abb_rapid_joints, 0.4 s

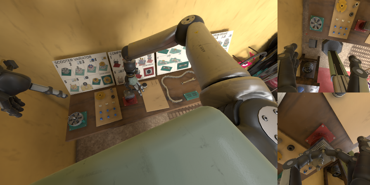R joints 97 24 -122 89 -62 14 -70, 531 -141 129, -11 5 -99, -70 -71 4, 8, tips 0 -14 129, 23 87 140, 0 11 131, -23 87 141. L joints 152 45 -131 126 -73 37 -109, 415 250 421, 0 0 -100, 0 -100 0, 126, tips 0 76 145, 23 -74 147, 0 -74 147, -23 -74 147. Torso joints 867. Base. Head -23 57. Camera 120 -27 740, 50 -21 -84, -39 -92 0
T_ROB_R: MoveAbsJ [97.4,24.0,-121.6,89.3,-61.6,14.0,-70.1], vmax, fine, tool0;
T_ROB_R: g_MoveTo 7.5;
T_ROB_R: Set_thumb [0.0,-14.3,129.1];
T_ROB_R: Set_index [23.0,87.2,140.3];
T_ROB_R: Set_middle [0.0,10.9,130.9];
T_ROB_R: Set_ring [-23.0,87.0,140.6];
T_ROB_L: MoveAbsJ [152.2,45.2,-130.6,126.4,-73.2,37.2,-108.6], vmax, fine, tool0;
T_ROB_L: g_MoveTo 126.1;
T_ROB_L: Set_thumb [0.0,75.7,144.9];
T_ROB_L: Set_index [23.0,-74.0,146.6];
T_ROB_L: Set_middle [0.0,-74.0,146.6];
T_ROB_L: Set_ring [-23.0,-74.0,146.6];
Set_torso [866.7];
Set_base [0.0,0.0,0.0];
Set_head [-22.9,56.9];

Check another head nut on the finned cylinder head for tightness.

T_ROB_R: MoveAbsJ [97.0,24.1,-121.1,89.1,-62.0,13.6,-67.3], vmax, fine, tool0;
T_ROB_R: g_MoveTo 0.0;
T_ROB_R: Set_thumb [0.0,0.6,119.2];
T_ROB_R: Set_index [23.0,83.3,141.8];
T_ROB_R: Set_middle [0.0,-12.3,114.0];
T_ROB_R: Set_ring [-23.0,85.0,141.6];
Set_base [0.0,-0.1,0.0];
